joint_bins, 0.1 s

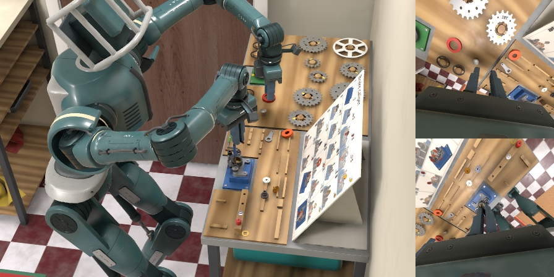R joints 116 23 -101 102 -68 84 -66, 412 -42 176, 3 0 -100, -61 -79 -2, 6. L joints 109 50 -107 101 -78 85 68, 466 242 112, -1 -1 -100, 33 -94 0, 24. Torso joints 363. Base. Camera 630 -1411 1428, -16 73 -67, 98 17 -5

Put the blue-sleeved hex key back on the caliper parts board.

126 128 130 128 127 129 114 13 128 128 128 128 128 128 128 55 128 128 128 128
